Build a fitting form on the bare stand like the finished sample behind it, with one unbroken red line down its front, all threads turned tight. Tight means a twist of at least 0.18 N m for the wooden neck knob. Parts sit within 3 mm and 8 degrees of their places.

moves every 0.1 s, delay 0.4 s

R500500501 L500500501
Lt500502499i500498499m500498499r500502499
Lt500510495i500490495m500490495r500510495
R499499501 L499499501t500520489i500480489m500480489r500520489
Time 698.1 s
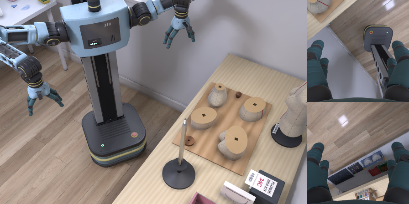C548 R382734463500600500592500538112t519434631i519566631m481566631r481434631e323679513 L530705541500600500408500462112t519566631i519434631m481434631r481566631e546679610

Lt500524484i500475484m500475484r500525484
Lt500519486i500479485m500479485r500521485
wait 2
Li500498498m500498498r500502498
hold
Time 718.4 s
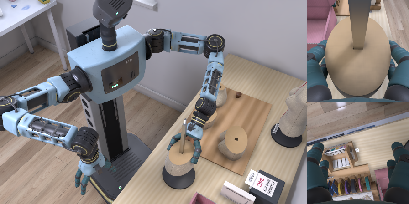C548 R448734378500600500575500566112t519434631i519566631m481566631r481434631e376679407 L528759417455557431417501556094t519555632i519445632m481439631r481561632e568704526

L500501502
hold
hold
L500500502t500485501i500525501m500525503r500476503
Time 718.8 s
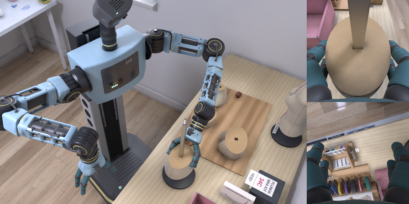C548 R448734378500600500575500566112t519434631i519566631m481566631r481434631e376679407 L528766417455557431417501555094t519555632i519445632m481439631r481561632e568708525

L500498502t499500500i500499500m500501500r500499500
L502490505t500502500i500498500m500498500r500502500
L505480510t500504500i500496500m500496500r500504499
L514472523t500512498i500489498m500490497r500510496
Re501498500 L523470536t500524490i500477490m500480489r500521488e504487541
L530476548500502500500t500520491m500485491r500516491
L534484555500505500500r500509494
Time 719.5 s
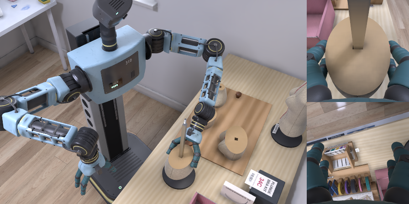C548 R448734378500600500575500566112t519434631i519566631m481566631r481434631e376679407 L529765417455557431417501555098t519557631i519443632m481437631r481563631e568708526

L536495560500509500500
L537504563501512501500
L537509565501515501500
L537511565500516501500
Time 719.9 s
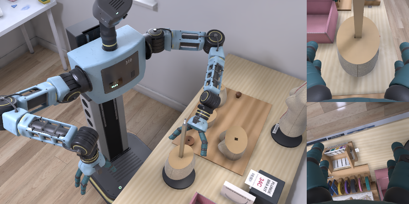C548 R448734379500600500575500566112t519434631i519566631m481566631r481434631e376679407 L536757428455557431417501556112t519579623i519424624m481421623r481580623e569704537

L537512565500517501500e492501528
L537512565500517500500
L537511565500517500500
L537510564500518500500
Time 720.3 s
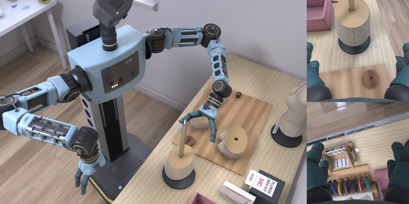C548 R448734379500600500575500566112t519434631i519566631m481566631r481434631e376678407 L547758447447558438424501565112t519580622i519420622m481420622r481580622e568707554

L537509563501517500500
L536507561501517500500
L532506555501514500500
L527505547501512501500
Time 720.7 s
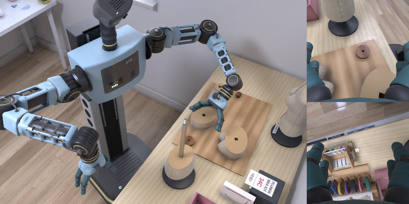C548 R448734379500600500575500566112t519434631i519566631m481566631r481434631e376678407 L559761467437557448437501578112t519580622i519420622m481420622r481580622e565708563

L519505535500509500500
L512505524500507500500
L506504514
hold
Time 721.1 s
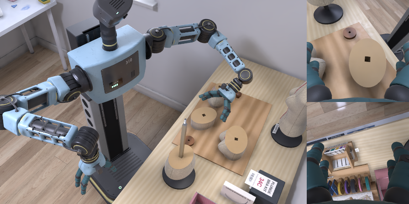C548 R448734379500600500575500566112t519434631i519566631m481566631r481434631e376678407 L569764484430558458449501586112t519580622i519420622m481420622r481580622e564708565

hold
hold
hold
hold
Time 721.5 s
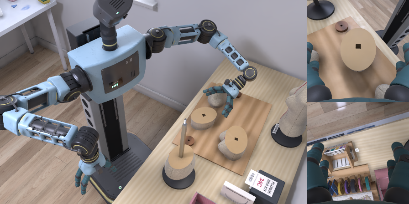C548 R448734379500600500575500566112t519434631i519566631m481566631r481434631e376678407 L574765493426557464457501590112t519580622i519420622m481420622r481580622e564709565

hold
hold
L499500500
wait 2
L495508498t500494504i500504503m500504503r500496503
L490517495501501500500
L486526493t500494504m500504503r500496503
L484530492t500495503i500504503m500504503r500496503e504506489
L484532493t500495503i500504503m500504503r500496503
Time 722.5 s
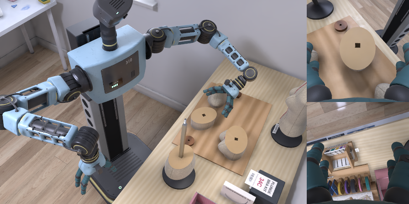C548 R448734379500600500575500566112t519434631i519566631m481566631r481434631e376678407 L574766494426558465457500590112t519580622i519420622m481420622r481580622e564709565

L484532494500500500500t500495503i500504503m500504503r500496503
L485530494t500495503i500505503m500505503r500495503
L486527495t500495503i500505503m500505503r500494503
L488522496t500495502i500505503m500505503r500494503
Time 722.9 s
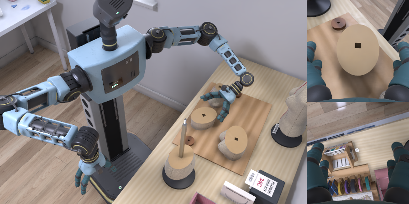C548 R448734379500600500575500566112t519434631i519566631m481566631r481434631e376678407 L570774491425558466458499591112t519573627i519424625m481424625r481575625e565711563

L491516497t500495501i500505503m500505503r500495503
L494510499t500495500i500505502m500505502r500496502
Lt500496500i500505501m500506501r500496501
Lt500496500i500505501m500505501r500495501
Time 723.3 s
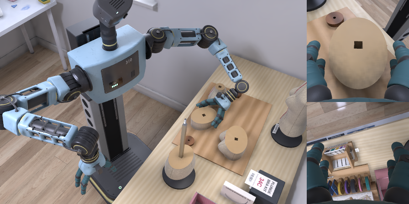C548 R448734379500600500575500566112t519434631i519566631m481566631r481434631e376678407 L566783489425557466458499591112t519567631i519430629m481429629r481570629e565713560

L499500500t500495500i500505500m500506500r500495500
Li500505500m500505500r500495500
Lt500501500i500499500m500505500
Li500499500m500505500r500496500
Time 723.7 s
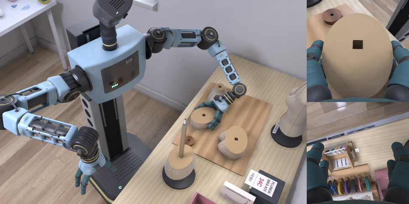C548 R448734379500600500575500566112t519434631i519566631m481566631r481434631e376678407 L564787489425557466458499591110t519561631i519435631m481436631r481565631e565714559

Lm500505500r500496500
Lm500504500r500496500
Lm500504500r500496500
Lm500499500r500496500
Lm500499500r500496500
Lt500499500i500503501m500502500r500499500
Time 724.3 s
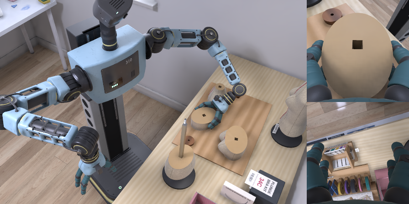C548 R448734379500600500575500566112t519434631i519566631m481566631r481434631e376678407 L564787489425557466458499591108t519560631i519436631m481443631r481558631e565715559

L500498501t500489502i500518504m500518501r500485501
L500489501t500479503i500534504m500533500r500470500
L499479500t500472502i500543501m500543496r500458496
L497467495i500539501
L494459489
L491456483r500459496
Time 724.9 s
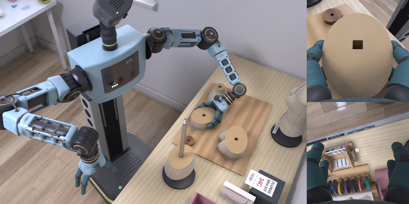C548 R448734379500600500575500566112t519434631i519566631m481566631r481434631e376678407 L564787489425557466458499591104t519559631i519439631m481446631r481553631e565714559

L490458481500499500500
L491466482
L492475486
L495484492
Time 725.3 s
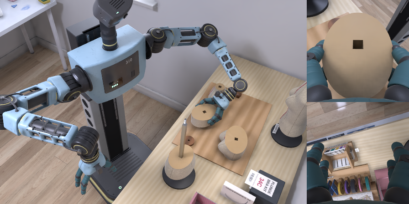C548 R448734379500600500575500566112t519434631i519566631m481566631r481434631e376678407 L564779487426558466458499591097t519556632i519443632m481448631r481552632e565712562

hold
hold
hold
hold
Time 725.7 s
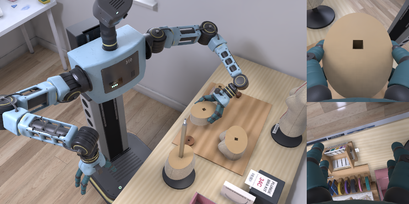C548 R448734379500600500575500566112t519434631i519566631m481566631r481434631e376678407 L561767481426558466457499590097t519556632i519443632m481447631r481552632e565709563

L497491495499499501500
L494481489
L490467480500498500500e503491495
L487456474500498500500
L484448469500497500500
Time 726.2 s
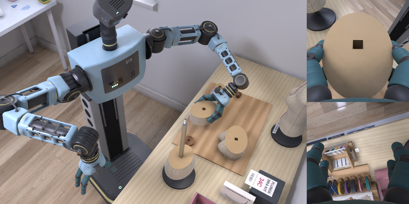C548 R448734379500600500575500566112t519434631i519566631m481566631r481434631e376678407 L561765481426558466457499590097t519556632i519443632m481447631r481552632e565709563

L482442466500497500500
L481439465500496500500
L481437465499496500500
L482437466499496500500e505484480
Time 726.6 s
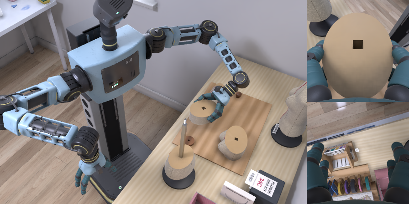C548 R448734379500600500575500566112t519434631i519566631m481566631r481434631e376678407 L559759477426557464456499590097t519556632i519443632m481447631r481552632e565707562

Re501504498 L482436467499496500500e506481478
L482435467499495501500
L482434468499494501500
L482434469499493501500
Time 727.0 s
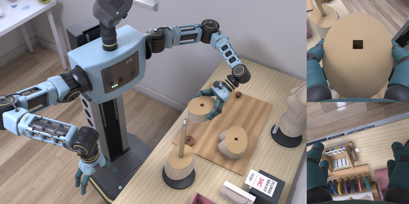C548 R448734379500600500575500566112t519434631i519566631m481566631r481434631e376678407 L554742466428558462453499588097t519556632i519443632m481447631r481552632e567703558

L482434470500493500500
L482434471500492500500e499473473
L482434470499490500500e497471473
L480437468499487500500i500537501m500542496r500458496e495470473
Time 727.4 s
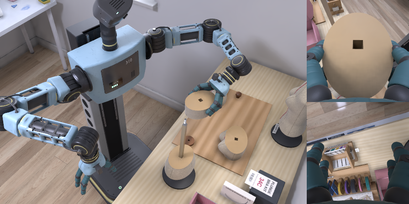C548 R448734379500600500575500566112t519434631i519566631m481566631r481434631e376679406 L548719454430558458448500585097t519556632i519443632m481448631r481552632e568698551

L477443464499485500500e493471473
L473458457499482501500e491471475
L471475452499480501500e490473474
L472492453499481500500e491480475
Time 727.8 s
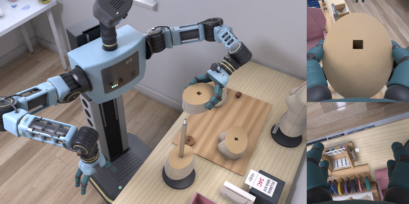C548 R448734379500600500575500566112t519434631i519566631m481566631r481434631e376680406 L543699444434558452441499581097t519556632i519443632m481447631r481552632e568690542

L476503459499484500500e492486478
L482507469499488500500
L488508478499492500500
L493505488499495500500
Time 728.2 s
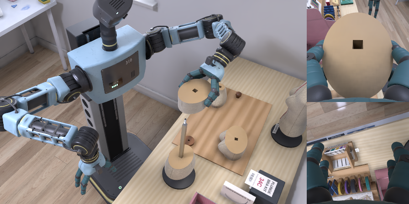C548 R448734379500600500575500566112t519434631i519566631m481566631r481434631e376680406 L535684430443558441428499569097t519556632i519442632m481447631r481552632e566680534

hold
hold
hold
hold
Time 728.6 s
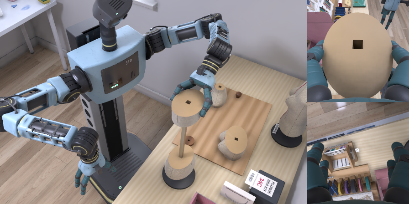C548 R448734378500600500575500566112t519434631i519566631m481566631r481434631e376680406 L529685418453558434418499558097t519556632i519442632m481447631r481552632e563676528

hold
hold
hold
L501499503
hold
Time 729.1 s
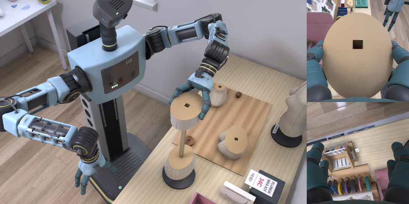C548 R448734378500600500575500566112t519434631i519566631m481566631r481434631e376680406 L528686416454558432417500556097t519556632i519443632m481447631r481552632e563676527

hold
Li500536501
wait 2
L499503502
L498507502
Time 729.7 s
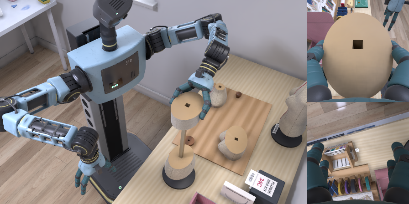C548 R448734378500600500575500566112t519434631i519566631m481566631r481434631e376680406 L528686417454558432417500556097t519556632i519443632m481447631r481552632e563676527

L499511502
L499513502
L499514502
L499515502501500500500
L500515502
L500515502
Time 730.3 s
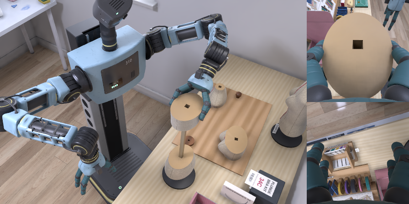C548 R448734378500600500575500566112t519434631i519566631m481566631r481434631e376680406 L528688417454558432417500556097t519556632i519442632m481447631r481552632e563677528

L500514502
L500514502
L500513502
L499512502
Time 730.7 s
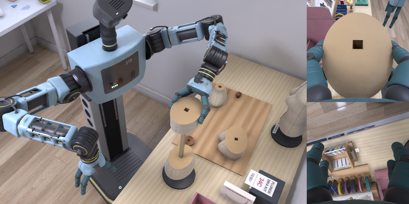C548 R448734378500600500575500566112t519434631i519566631m481566631r481434631e376680406 L528693417454558433417499556097t519556632i519442632m481447631r481552632e564679528

L499508501
hold
hold
L500500502
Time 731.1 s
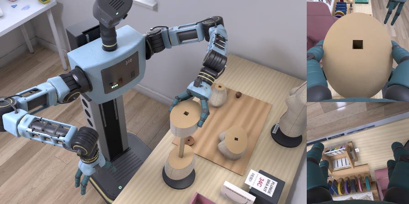C548 R448734378500600500575500566112t519434631i519566631m481566631r481434631e376680406 L528698417454558433417499556097t519556632i519442632m481447631r481552632e565681529

hold
hold
L500509502
L500521502e502505501
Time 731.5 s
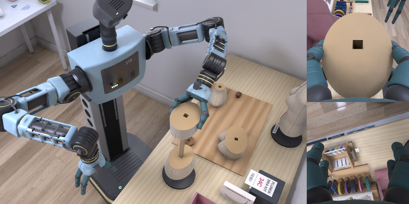C548 R448734378500600500575500566112t519434631i519566631m481566631r481434631e376680406 L528700417454558433417499556097t519556632i519442632m481447631r481552632e565682529

L500537502
L500549501
L500559502
L499565502e505523498
L499567502i500535502m500543496
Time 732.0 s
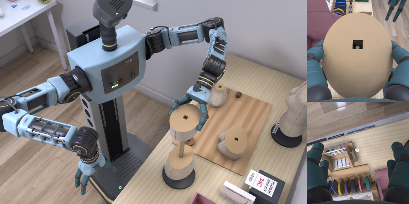C548 R448734378500600500575500566112t519434631i519566631m481566631r481434631e376680406 L528704417454558433417499556097t519556632i519442632m481447631r481552632e566682529

L499567502
L499564502
L499558502
L499548502
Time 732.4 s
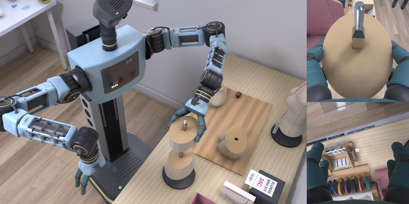C548 R448734378500600500575500566112t519434631i519566631m481566631r481434631e376680406 L528722417454558433417499556097t519556632i519442632m481447631r481552632e567688529

L499537502e500516494
L499527502e500509497
L499519502
hold
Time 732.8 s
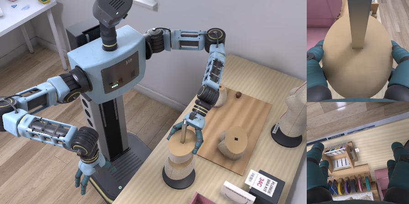C548 R448734378500600500575500566112t519434631i519566631m481566631r481434631e376680406 L528742417454558433417499556097t519556632i519442632m481447631r481552632e568697528

hold
hold
hold
Lt500488502i500517503m500522501r500479501
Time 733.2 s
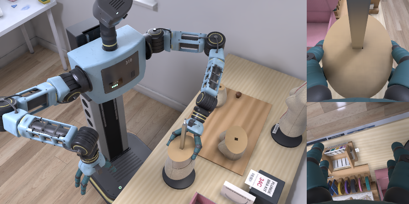C548 R448734378500600500575500566112t519434631i519566631m481566631r481434631e376680406 L528750417454558433417499556097t519556632i519442632m481447631r481551632e569701527

L500498502t500501500i500501500m500501500r500501500
L501490504t500502500i500498500m500498500r500502500
L505481509t500504500i500497500m500496500r500504500
L512473520t500509499i500490498m500487499r500513499
L522471533t500524490i500476488m500475491r500527491
L533478540t500533482i500468481m500466483r500536483
L544488542t500526484i500475484m500472484r500529483
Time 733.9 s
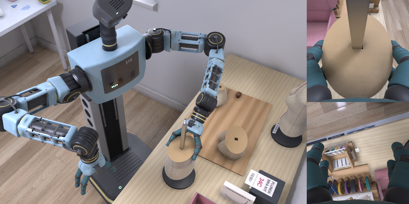C548 R448734378500600500575500566112t519434631i519566631m481566631r481434631e376680406 L528751417454558433417499556102t519558631i519440631m481445631r481553632e569701527

L552502539t500513490i500487490e498511539
L558513535499500500500e497512533
L561520533i500499499
L561523532499499500500
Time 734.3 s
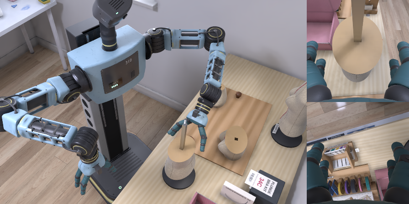C548 R448734379500600500575500566112t519434631i519566631m481566631r481434631e376680406 L534743425455558432417499555112t519580624i519420624m481424625r481576626e569699537

L561524533500498500500
L560523533500496500500
L560522535500494499500
L559520535500492499500
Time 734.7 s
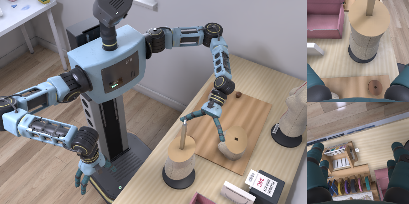C548 R448734379500600500575500566112t519434631i519566631m481566631r481434631e376679406 L551745436454558432417500556112t519593614i519408615m481407614r481592614e569703549

L558517536500488499500
L555515536500486500500e496500515
L548513534500484500500
L540510529500484499500
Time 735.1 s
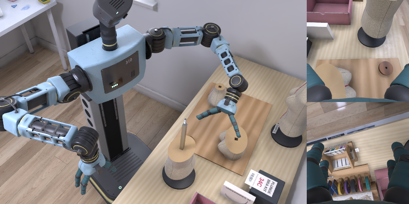C548 R448734379500600500575500566112t519434631i519566631m481566631r481434631e376679406 L570752446456557430415500553112t519592614i519407614m481406614r481592614e567707555

L529509521501486499500
L520507514501489499500
L511505508
L504503503500496500500
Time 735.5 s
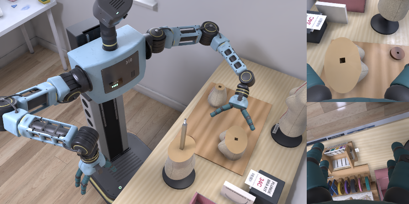C548 R448734379500600500575500566112t519434631i519566631m481566631r481434631e376680406 L586757455464557426410500543112t519592614i519407614m481406614r481592614e566707560

L501501501
hold
hold
hold
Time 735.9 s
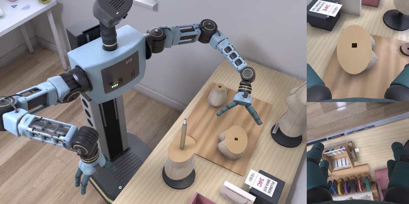C548 R448734379500600500575500566112t519434631i519566631m481566631r481434631e376680406 L596760462476558422404500529112t519592615i519407614m481406614r481592614e564707564

hold
L498499500
L498499499
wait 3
L499499501
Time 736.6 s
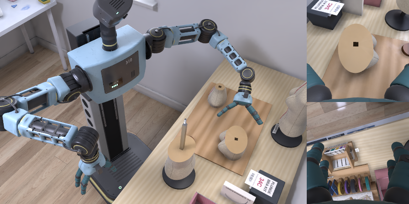C548 R448734379500600500575500566112t519434631i519566631m481566631r481434631e376680406 L597761462478557421404500527112t519592614i519407614m481406614r481592614e564707564

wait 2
L498510495t500494504i500505504m500505503r500494504
L496522489
L494533483t500494504r500494504
L494538481t500494503i500504502m500505503r500494503
L494539481t500494503i500504502m500506503r500494503
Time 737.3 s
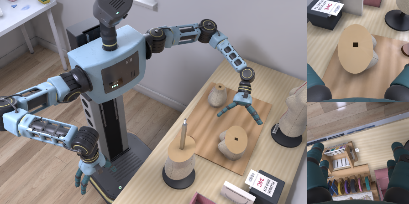C548 R448734379500600500575500566112t519434631i519566631m481566631r481434631e376680406 L596761462478557421404500527112t519592614i519407614m481406614r481592614e564707564

L494536482500499499500t500495503i500504502m500506503r500495503e502522480
L494530486t500494504i500505503m500505503r500494504
L495523489t500495504i500505503m500506504r500494504
L497514494t500495503i500505503m500506504
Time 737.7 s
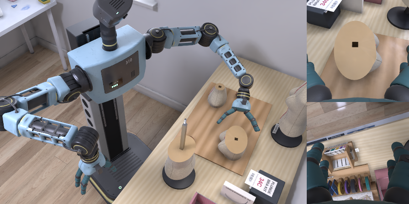C548 R448734379500600500575500566112t519434631i519566631m481566631r481434631e376680406 L595769457477557421404500528112t519585619i519412618m481413618r481586619e566711559

Lt500495503i500505503m500505504r500495503
Lt500495503i500504503m500505503r500496503
Li500506504m500505503r500496503
Lt500497502m500505503r500501499
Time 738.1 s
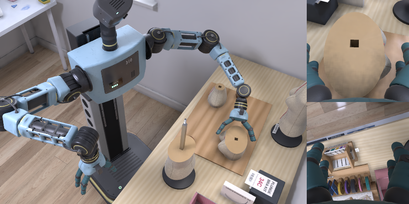C548 R448734379500600500575500566112t519434631i519566631m481566631r481434631e376680406 L594779452478557421404500527112t519578624i519417620m481419622r481579623e566716554

Lt500496503i500506504m500504503
Li500505503m500504502
Lt500496503i500505503m500504503r500502499
Lt500494502i500505503m500505503
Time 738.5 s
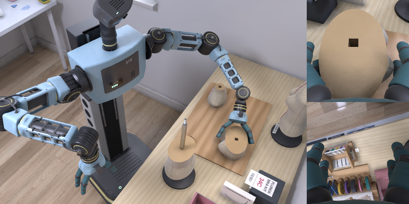C548 R448734379500600500575500566112t519434631i519566631m481566631r481434631e376680406 L594781451478557421404500527112t519572627i519422624m481425626r481575626e566718553

Lt500493501i500505503
Li500499500m500500499
Lt500496500i500499499m500499499
Lt500496500
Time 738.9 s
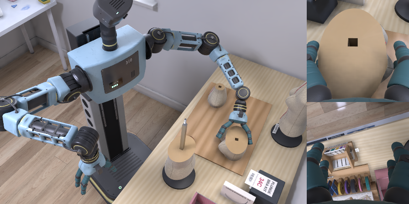C548 R448734379500600500575500566112t519434631i519566631m481566631r481434631e376680406 L594781451478557421404501527112t519568630i519428628m481430629r481576624e566718553

Lt500496500
Lt500496500m500499500
Lt500496500
Lt500496500i500499500
Lt500501500i500500501m500502501r500498501
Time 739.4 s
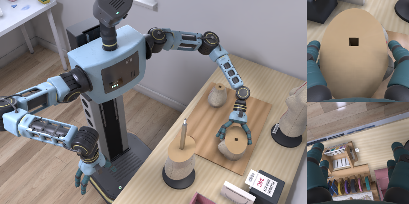C548 R448734379500600500575500566112t519434631i519566631m481566631r481434631e376680406 L594781451478557421404501527112t519558632i519429628m481431629r481577624e566718553

Lt500493501i500512505m500514505r500487506
Lt500481502i500531508m500532507r500470510
Lt500469500i500547506m500548504r500455509
L499499500t500470499
L499491501r500456507
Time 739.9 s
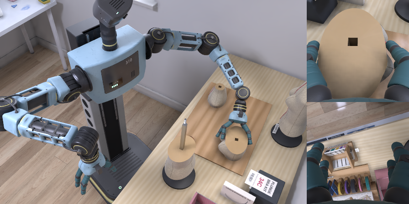C548 R448734379500600500575500566112t519434631i519566631m481566631r481434631e376680406 L594781451478557421404501527111t519556631i519428628m481431630r481577625e566718553

L498481501i500541504e499497507
L497468499i500540504
L494460498500501500500
L491456497
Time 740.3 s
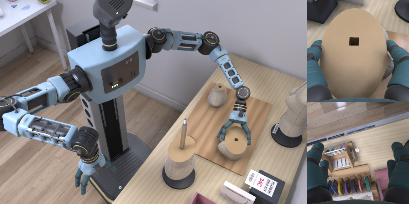C548 R448734379500600500575500566112t519434631i519566631m481566631r481434631e376680406 L594781451478558421404500527102t519553632i519435631m481438632r481573627e566717553

L488458495
L488466495499501500500
L490474496
hold
